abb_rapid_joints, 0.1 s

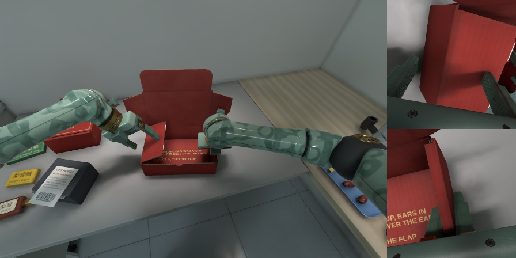R joints 70 22 -87 94 68 -94 103, 527 -72 25, 42 -1 -91, 2 -100 2, 10. L joints 62 49 -64 100 107 -78 67, 498 167 95, 11 -50 -86, 1 -86 50, 90. Torso joints 333. Base. Head 0 48. Camera 145 0 548, 67 0 -74, 0 -100 0
T_ROB_R: MoveAbsJ [69.6,22.4,-87.3,94.4,67.7,-93.7,103.1], vmax, fine, tool0;
T_ROB_R: g_MoveTo 9.8;
T_ROB_L: MoveAbsJ [62.2,49.0,-64.3,100.4,107.2,-78.0,66.7], vmax, fine, tool0;
T_ROB_L: g_MoveTo 89.9;
Set_torso [332.9];
Set_base [0.0,0.0,0.0];
Set_head [0.0,47.9];

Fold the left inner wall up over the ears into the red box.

T_ROB_R: MoveAbsJ [69.3,21.4,-88.1,93.5,66.3,-94.7,104.4], vmax, fine, tool0;
T_ROB_R: g_MoveTo 7.3;
T_ROB_L: MoveAbsJ [66.0,44.6,-69.6,100.0,101.6,-84.5,76.0], vmax, fine, tool0;
T_ROB_L: g_MoveTo 77.9;
